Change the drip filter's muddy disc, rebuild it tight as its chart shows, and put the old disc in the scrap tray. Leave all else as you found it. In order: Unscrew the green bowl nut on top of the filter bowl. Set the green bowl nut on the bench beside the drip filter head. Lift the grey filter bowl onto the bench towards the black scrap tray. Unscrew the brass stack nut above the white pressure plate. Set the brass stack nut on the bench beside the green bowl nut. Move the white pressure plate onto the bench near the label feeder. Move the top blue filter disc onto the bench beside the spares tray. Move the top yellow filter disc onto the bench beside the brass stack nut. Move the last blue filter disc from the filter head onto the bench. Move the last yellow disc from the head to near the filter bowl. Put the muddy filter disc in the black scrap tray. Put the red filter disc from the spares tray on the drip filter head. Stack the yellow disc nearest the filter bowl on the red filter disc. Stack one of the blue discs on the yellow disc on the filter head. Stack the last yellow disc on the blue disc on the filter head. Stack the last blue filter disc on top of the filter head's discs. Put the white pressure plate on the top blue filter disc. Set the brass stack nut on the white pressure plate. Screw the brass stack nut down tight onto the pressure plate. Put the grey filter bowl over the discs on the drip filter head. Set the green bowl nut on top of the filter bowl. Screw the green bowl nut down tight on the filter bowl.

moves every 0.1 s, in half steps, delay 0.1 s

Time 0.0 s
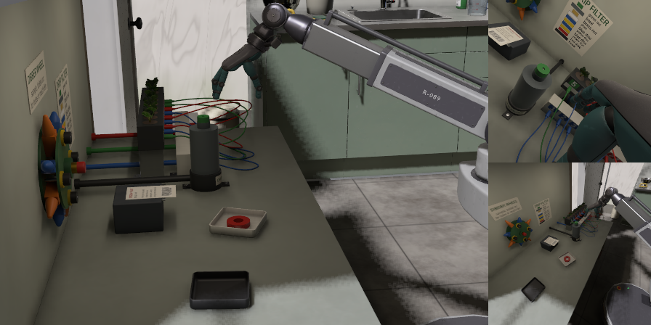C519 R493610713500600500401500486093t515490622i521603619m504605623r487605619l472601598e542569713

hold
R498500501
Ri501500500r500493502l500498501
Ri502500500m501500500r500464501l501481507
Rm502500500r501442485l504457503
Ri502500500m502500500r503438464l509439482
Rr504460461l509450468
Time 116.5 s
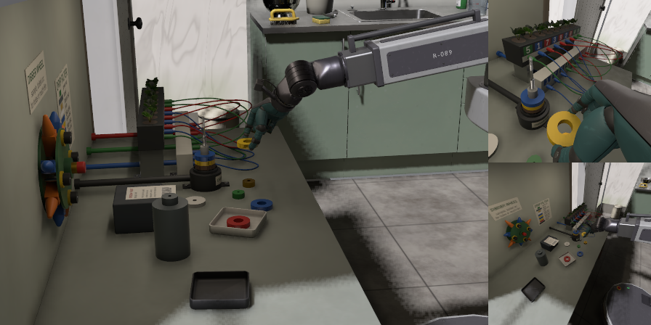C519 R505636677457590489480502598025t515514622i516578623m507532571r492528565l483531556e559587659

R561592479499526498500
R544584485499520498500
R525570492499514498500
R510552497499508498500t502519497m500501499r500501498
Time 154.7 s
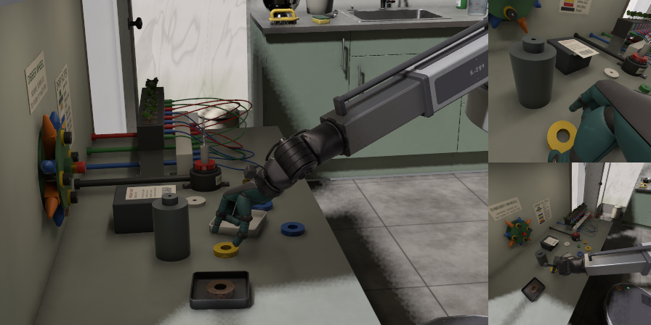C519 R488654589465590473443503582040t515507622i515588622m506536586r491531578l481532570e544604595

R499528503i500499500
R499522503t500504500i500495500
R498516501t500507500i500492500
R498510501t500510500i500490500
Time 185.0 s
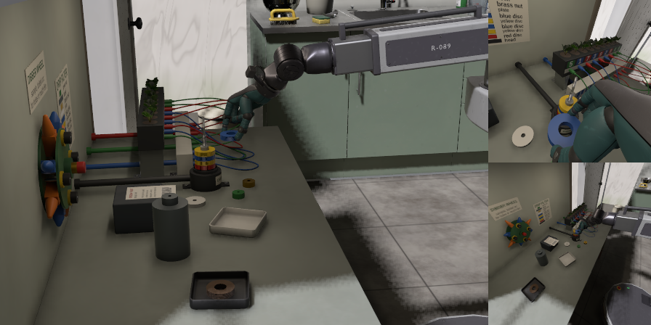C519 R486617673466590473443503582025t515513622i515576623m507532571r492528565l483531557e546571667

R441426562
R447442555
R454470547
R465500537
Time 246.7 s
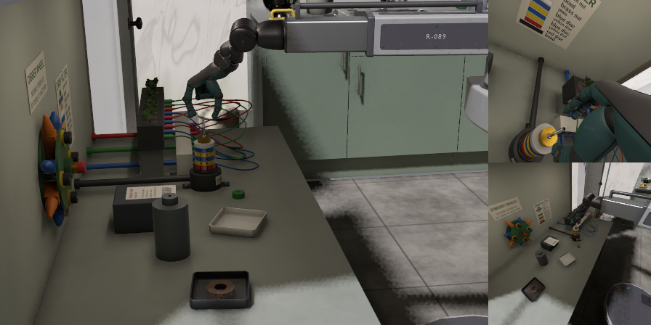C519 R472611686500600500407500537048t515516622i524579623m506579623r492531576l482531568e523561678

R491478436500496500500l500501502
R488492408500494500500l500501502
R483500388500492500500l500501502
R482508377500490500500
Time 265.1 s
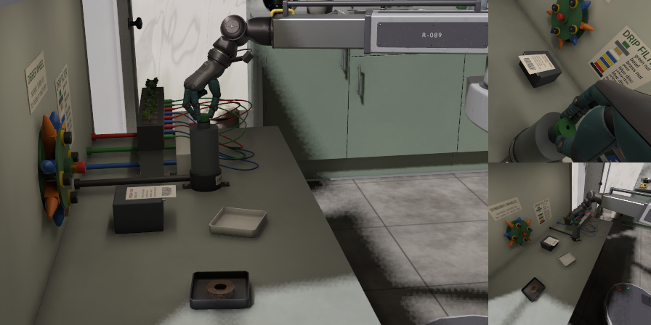C519 R472616686501600500409501458022t515528622i524564623m507566622r492529564l483531556e519565698

R500502500502600499500
R498502501502598499500
R498502501503598501500
R498502501503598501500
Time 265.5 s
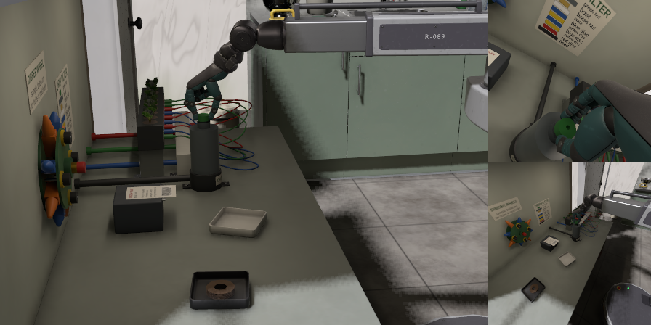C519 R472616687501600499407501538022t515528622i524564623m507566622r492529564l483531556e522565677

R498502501502598499500
R498502501502600499500
R499502503502600499500
R499502503502598499500
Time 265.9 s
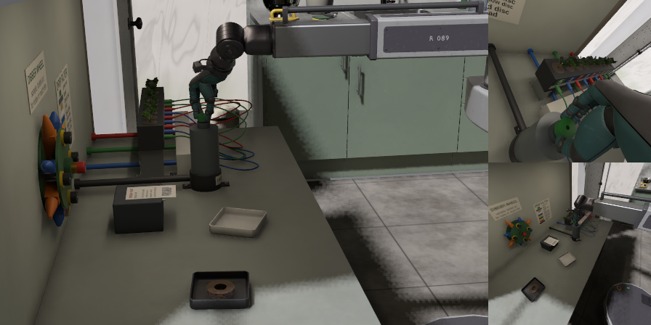C519 R472616687500600499456501590022t515528622i524564623m507566622r492529564l483531556e510566664

R498502501502598499500
R500502500502598499500t502520493i498489497m499489496r500500499
R501502502501590497500t501507498i499496499m500496499l501500500
R499502503499576498500t500499500i500501500m500501500r499500500l500500499
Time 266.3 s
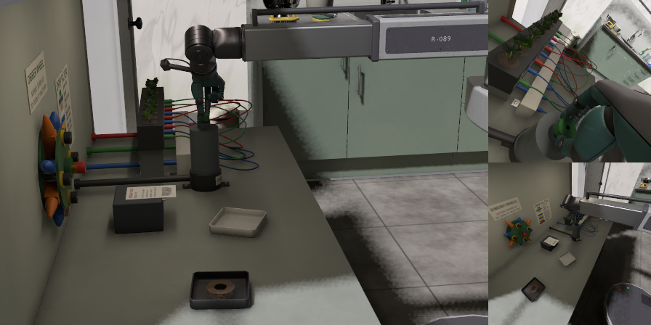C519 R472616687499600500518500598022t515527622i524564623m507566622r492529564l483531556e495566661

R500502500499532498500r499500500l499500500
R500502500499482498500t501500500i500501500m500501500r500500499l500500501
R500502500500436500500t501500500i500501500m500501500r501500500l500500501
R500500500500406500500t500497500i500503500m500503500
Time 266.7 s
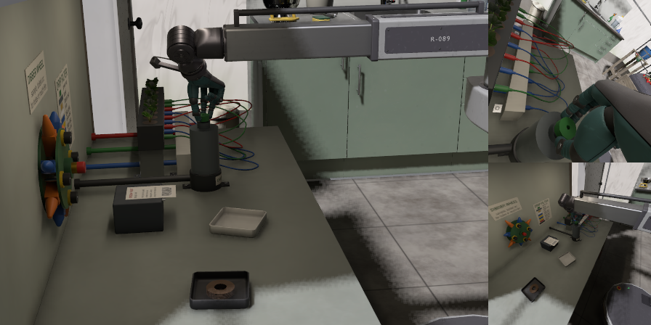C519 R472616687500600500541500591026t515525622i525566623m507567623r492529564l482531556e488566662

R500498500500392500500t499494500i500508500m500506500r500500503l500500502
R500498500501390502500i499508500r499499506l501499506
R500498500499390503500t500498500i499505500m500503500r499501509l500500510
R500500500499390503500t500501500i499501500r499501504l500500506
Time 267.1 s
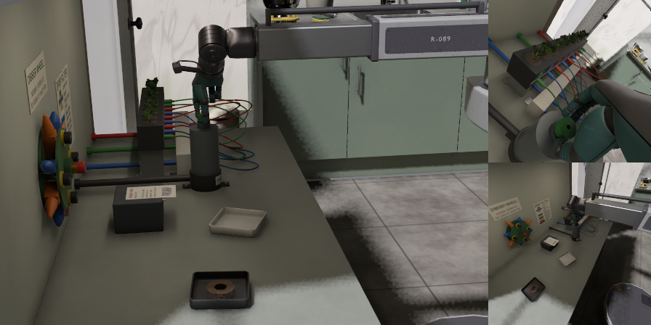C519 R472616687501600500468500595037t515521622i524572623m507573623r492529567l482531558e508566664

R498498501499390503500r499503506l500501503
R498498501499390503500r499502504l500501502
R499498503499390503500r500501503
R499498503499390503500r500500503l500501506
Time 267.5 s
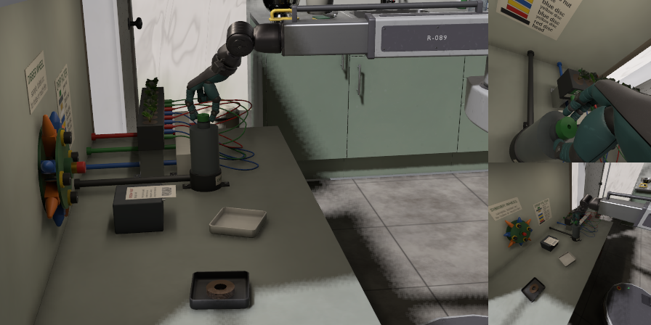C519 R472616686501600500409501541037t515521622i523573623m507573623r491531575l482531565e522566678

R499498503496390502500r500500502
R498498501496390502500l500501502
R498498501496390502500l500501502
R498498501498390501500
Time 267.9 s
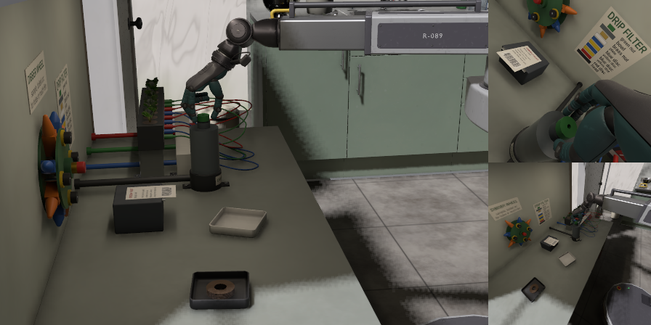C519 R472616687501600501408501462037t515521622i523573623m507573623r491531578l482532569e520566696

R496498502497390499500
R496498502497390499500t500502500i500497500m499498500l500500501
R498500501497394499500t500505500i500494500m499495500
R500498500497404499500t500508500i500491500m500492500
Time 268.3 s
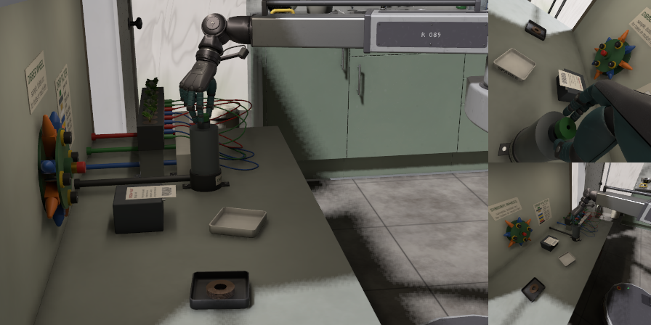C519 R472616687499600501474501403035t515522622i523572623m506572623r491531579l482532570e497566709

R498498501499440498500t500510500i500494500m500493500
R498498501499478498500t500498500i500494499
Rt500504498m500498499
Rt501515495i499490498m500493497r500499496l501500498
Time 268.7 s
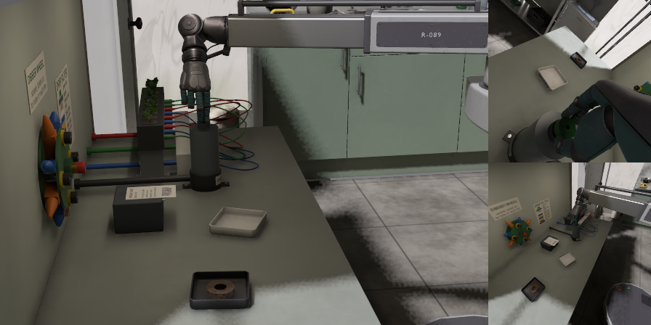C519 R472616687499600500510500401026t516526623i524567623m506567623r491531579l482532570e490566709

R499500503499504498500t502526491i498486497m500489496l501499496
R499498503500522500500t502528489i498484496m499488495r500499496l502499496
R498498501502546499500m499487495r500499496l502499496
R500500500502574499500t504526490i497483496r500499496l502500496
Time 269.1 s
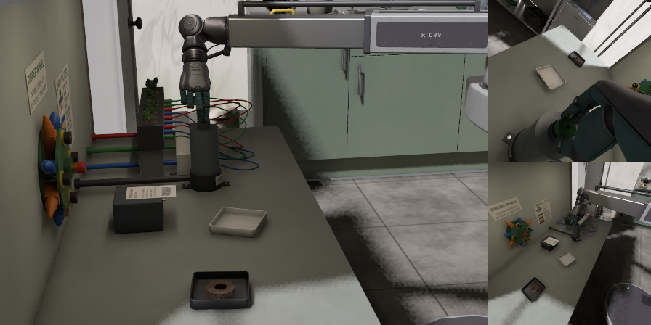C519 R472616687500600500503500400023t515528622i524566623m506565623r491531576l483531567e491566710

R500500500500596500500r500499496l501499496
R500500500501608502500r500499496l501499496
R498500501501610502500t506527489r500499496l500499496
R499500503501610502500
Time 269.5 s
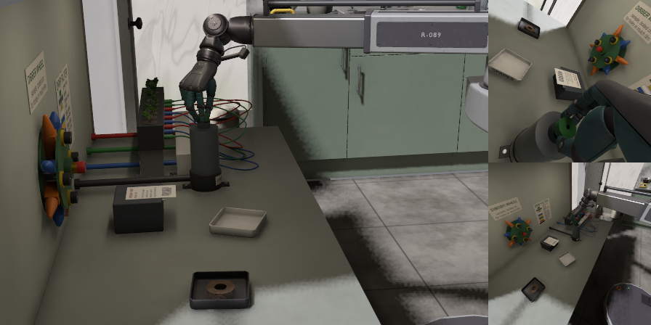C519 R472616687501600500441501419022t513527622i524565623m505564622r491529572l484530562e509566706

R501500502501608502500m500489496r500499496
R500500500503608501500r500499496l500501498
R500500500502608499500
R500500500502610499500r500500496
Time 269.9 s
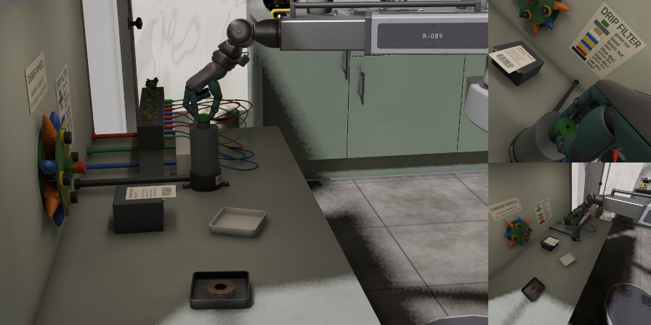C519 R472616687501600499401501488022t514527622i524565623m505564622r492528568l483530558e523566691

R500500500503610501500
R500500500504610500500
R500500500504610498500
R500500500504610498500
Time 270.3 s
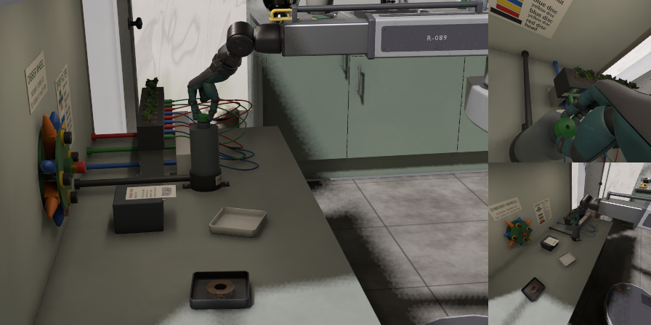C519 R472616687500600499423501564022t514527622i524565623m505564622r492528565l483531557e520566673

R500500500501610497500
R500500500501610497500
R500500500501608497500t504521493i498488497m500492497
R500500500501600497500t501507498i499496499m500497499r500500499
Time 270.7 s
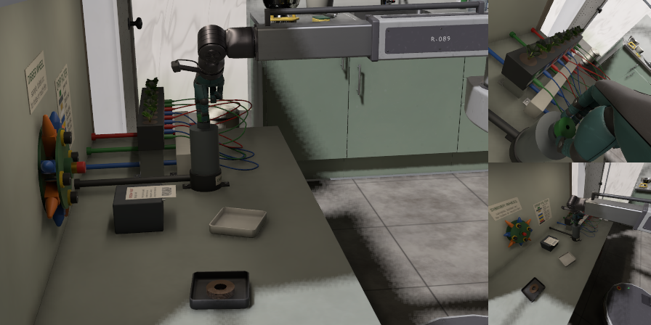C519 R472616687499600499494501600022t514527622i524565623m505564622r492528565l483531557e502566662

R500500500500584496500t500499500i500501500m500501500r500500501
R498500501500536496500r499500500
R498500501501482497500i500501500m500501500r500500499
R500500500499436498500t501500500i500501500m500501500r500500499
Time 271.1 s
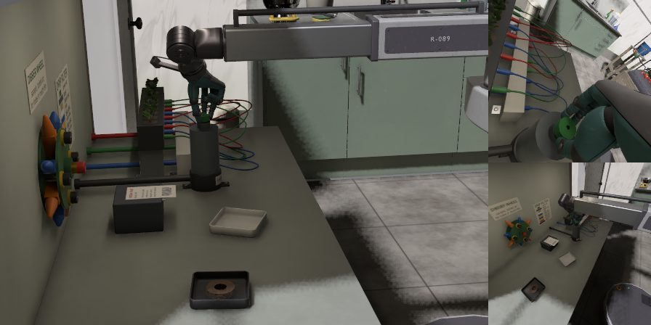C519 R472616687499600500547500588026t513525622i524566623m505565623r492528566l483531557e487566663

R500500500499406498500t501498500i500503500m500503500
R500500500500392500500t501494500i499508500m500507500r500500503l500500503
R500500500500390500500m501508500r500501505l499500505
R500500500501390502500t500497500i500504500m501505500r500501505l499501510
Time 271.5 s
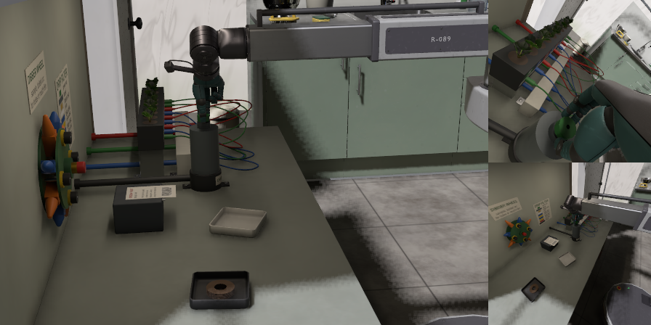C519 R472616687501600499488501599031t515523622i524570623m505569623r492528566l483531557e503566662

R499500498499390503500t500501500m501501500l499501507
R498500501498392501500r500501503l500500504
R498498501498390501500r500501503l500501502
R499498503499390503500r500501503l500501502
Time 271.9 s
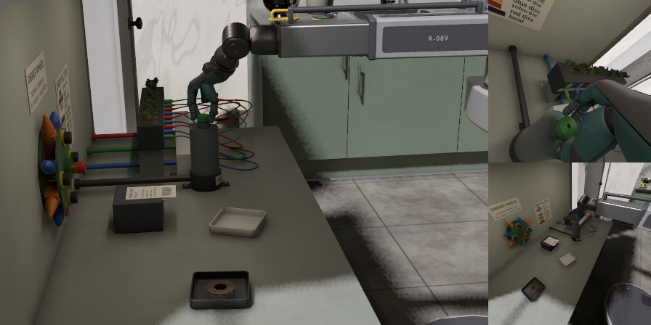C519 R472616687501600500419501559038t515521622i524574623m506573623r492529572l482531565e520566673

R499498503499390503500r500501503l500501502
R499500503498392501500r500501503l500501502
R498500501498390501500l500500504
R497500499496388502500
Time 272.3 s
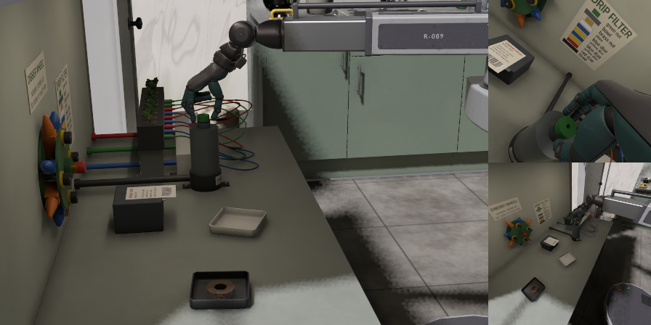C519 R472616687501600501402501482037t515521622i524574623m507573623r492530576l482532567e523566692

R497500499496390500500
R498500501497390499500
R500498500497390499500t500502500i500494500m500498500
R500498500498392496500t500506500i500491500m500495500
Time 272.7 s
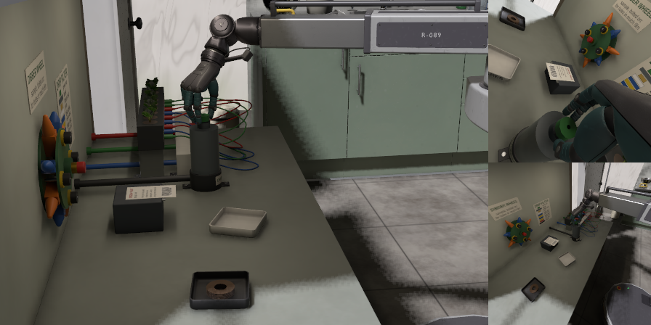C519 R472616687499600501455501411037t515521622i524574623m507573623r492531578l482532570e503566708

R498498501498402496500t500509500i500491500m500492500
R498498501497440499500i500493499m500495500
R498498501497476499500t500499500i500497500m500495500
R500500500t499506498i499495499m500498499
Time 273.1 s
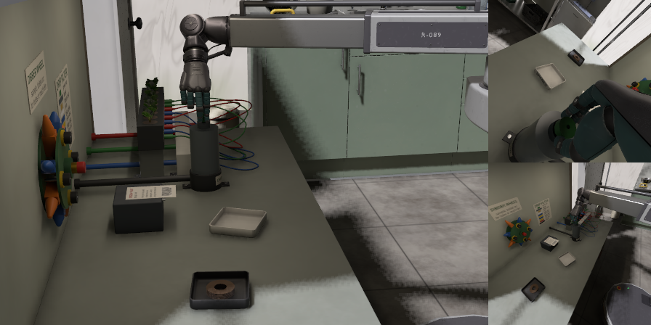C519 R472616687499600500508500400025t516526623i524566623m507567623r492531578l482532570e491566709

Rt500516494i498490498m499493497r500499497l501500498
R498500501501504497500t502527490i498485497m499489495r500499496l502499496
R498500501502522499500t502529489i498484496m499487495r500499496
R498500501500546500500r500499496l502499496
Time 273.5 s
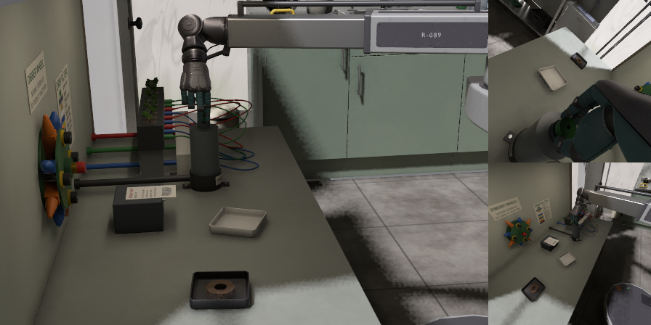C519 R472616687500600500510500400023t516527622i524564623m506566622r492530576l482532568e490566709

R498500501500576500500r500499496l502500496
R498500501500598500500m500487495r500499496l501499496
R498500501501606502500r500499496l501499496
R498500501501608502500t504527489r500499496l500499496
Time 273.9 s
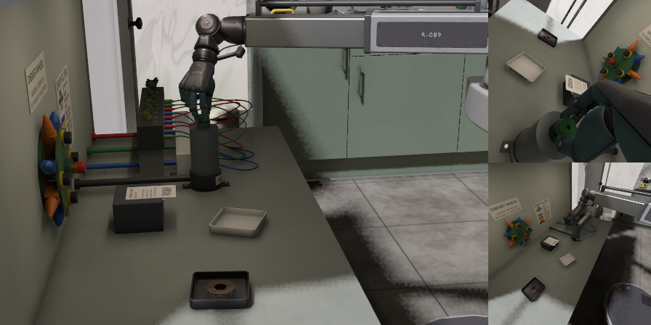C519 R472616687501600500449500414022t515528622i525563623m506566623r492529571l484531563e509566706

R498500501500610500500i496485496r500499496
R499500503500608500500r500499496
R499500503503608501500r500500496l501501498
R499500503503610501500
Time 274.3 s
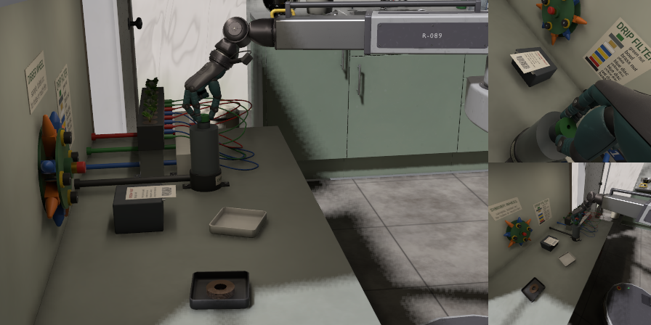C519 R472616687501600499403501477022t515528622i524564623m507566623r492528567l483530559e523566691

R499500503503610501500
R499500503502608499500r499500497l500501499
R499500503502610499500
R501500502502610499500
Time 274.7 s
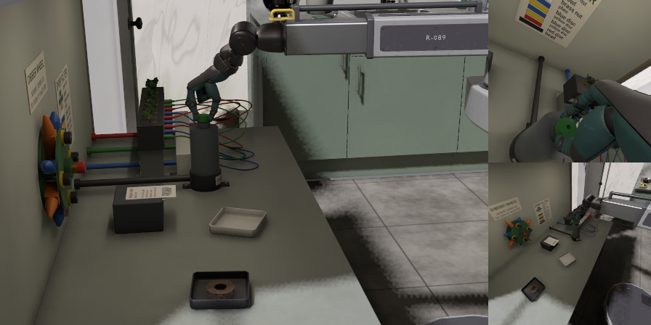C519 R472616687500600499417501555022t516528622i524564623m506566623r492528565l483531557e520566673

R502500504502610499500
R502500504502610499500
R501500502501610497500
R501500502501608497500t502521492i498488497m499491496r500501499
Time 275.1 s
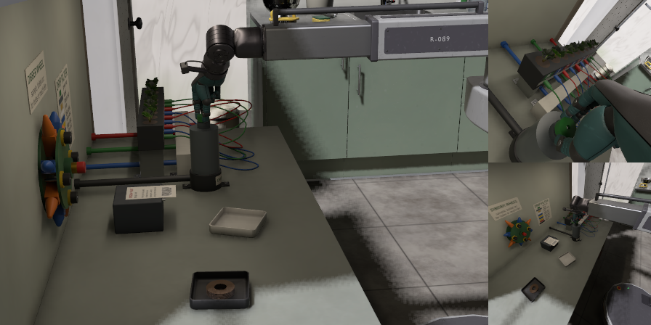C519 R472616687499600500485500599022t516528622i524564623m506565622r492528564l483531556e502566662

R501500502501600497500t500507498i499496499m500497499r500500499
R503500501499584498500t501500500i500501500m500501500r500499500
R503500501499534498500t500499500r500499500
R501500502499482498500i500501500m500501500
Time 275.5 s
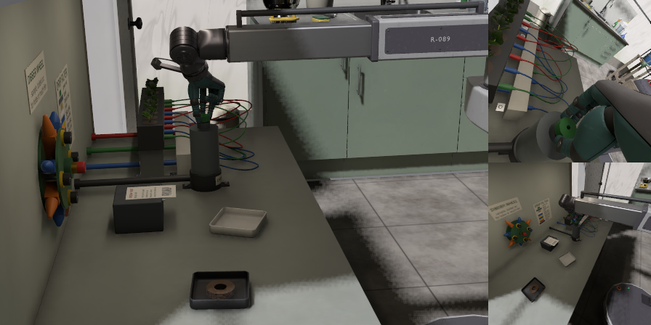C519 R472616687500600500546500589024t516526622i524565623m506566623r492528564l483531556e487566663

R500500500500436500500t500500499i500501500m500501500
R500500500500404500500t499498500i500503500m500503500r500501500l500500501
R500500500500390500500t499495499i499508500m500507500r500501504l500500502
R500500500501388502500t499495500i499509500r500501506l500499506
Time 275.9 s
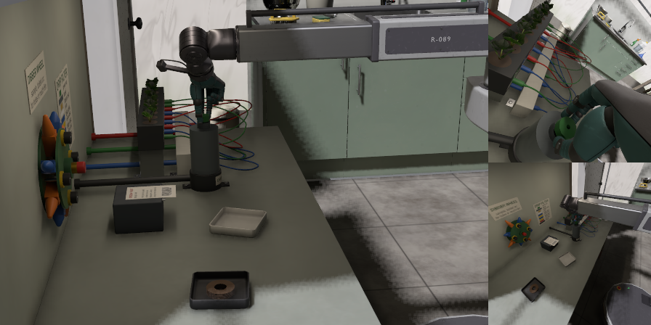C519 R472616687501600500509500600028t517524622i524567623m506568623r492528565l483531556e497566661

R500500500499388503500t499498500i499506500r499502510l500500510
R500498500498388501500i500501500m500501500r499502508l499501507
R498498501499388503500t499502500r500501503l500500505
R498498501499388503500r500501503l500500504
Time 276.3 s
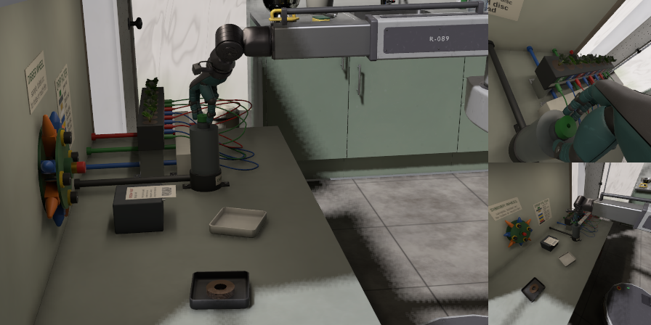C519 R472617687502600500433502575039t516520622i523575623m506574623r491530574l483531565e517566670

R498498501499388503500l500501505
R498498501497390504500l500501502
R499498503497390504500r500501501l500501502
R499498503497390504500l500501502
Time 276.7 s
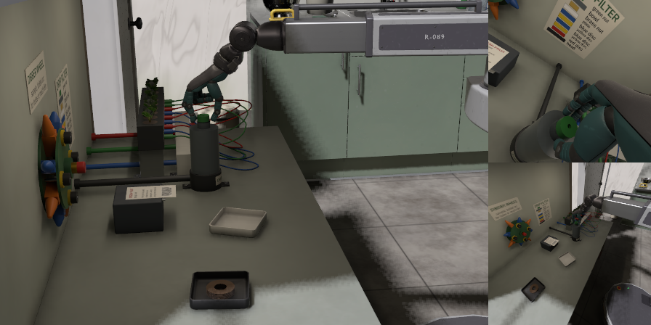C519 R472617686502600501400502502037t515522622i524574623m506574623r492531578l482532569e523566687

R498498501497390504500
R496498502498388501500
R496498502498390501500
R498498501498390501500t500502500i500496500m500499500
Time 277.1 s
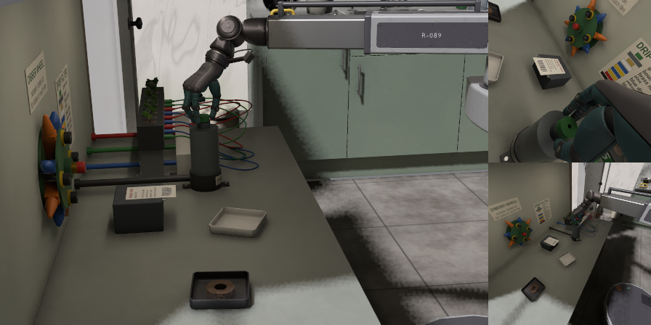C519 R472617687501600501438501421037t515522622i524574623m506574623r492532578l482532570e508566706

R498500501497392499500t500505500i500493500m500495500
R498500501497402499500t500508500i500492500m500492500
R498498501497440499500t500510500i500492500m500490500
R498498501t500499500i500494499m500495500
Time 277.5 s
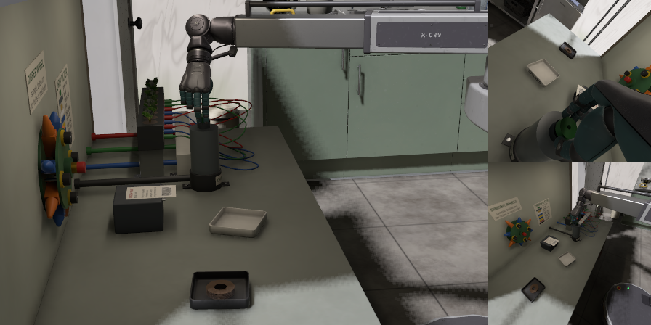C519 R472617687500600500506500400026t515526622i524567623m506568623r492532578l482532570e490566709

R498500501500496500500t500505498m500498499
Rt501516494i499491498m500493497r500499496l501499497
Rt502527490i498487497m499489495l501499496
Rt501520493i498490498m499491496r500499496l502499496
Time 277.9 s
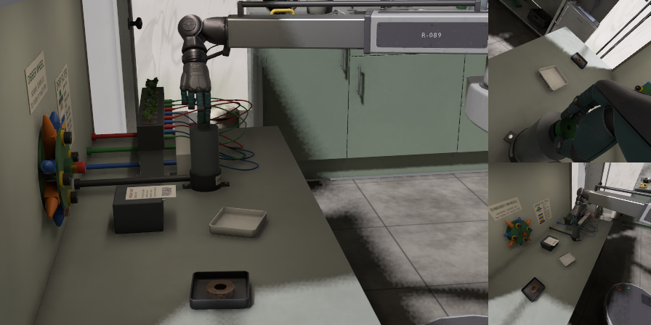C519 R472616687500600500510500401023t516527622i524565623m506567623r492531577l482532569e490566709

Rt501518494r500499496l502499496
R497498499500512500500t501520492i498488497m500490496r500499496l501499496
R497498499500532500500t502523491i498487496m500488495r500499496l501499496
R497500499500560500500t502526490i498485496m500487495r500499496l501499496
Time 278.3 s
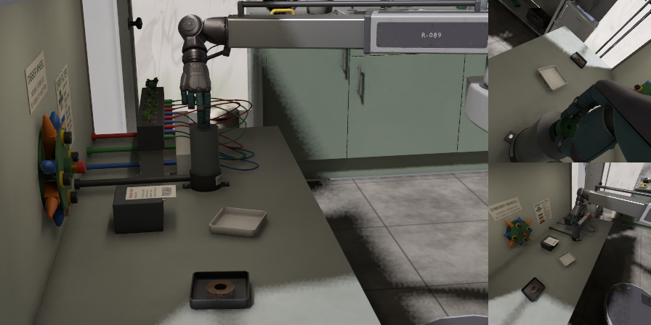C519 R472616687500600500504500400022t516528622i524564623m506567623r492530573l483531563e493566710

R497500499500588500500i497486496r500499496l501500497
R498498501501604502500r500499496l500500497
R498500501501610502500r500499496
R496500502501610502500
